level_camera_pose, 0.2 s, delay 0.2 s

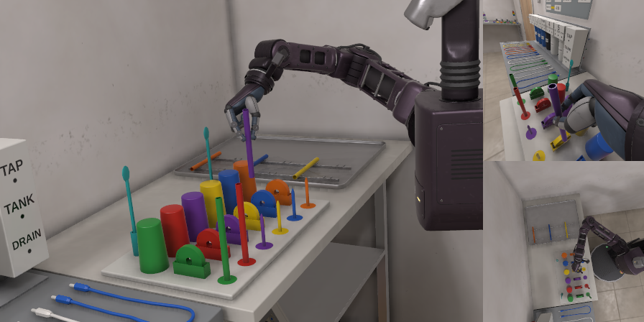R -20 334 1276, 13 84 -52, -99 5 -16, 2, tips 13 27 104, 13 47 105, 5 37 55, -8 33 50, -18 33 45. Base. Camera 555, -3 29 96, 100 9 0
R495583569513584448401505484002t500500500i500500500m500500500r500500500l500500500 B500500500

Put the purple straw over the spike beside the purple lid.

R498590549520569431404501473000t501508498i501492497
